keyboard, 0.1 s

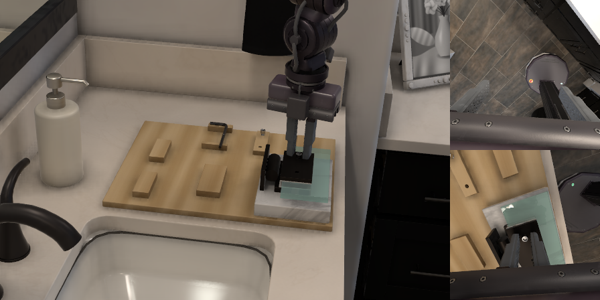R 147 613 1109, 0 100 1, 93 0 -37, 17. L 409 347 397, 0 100 0, -51 0 86, 110. Base. Camera 697, 2 49 87, 100 -3 0

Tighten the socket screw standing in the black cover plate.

R> q13
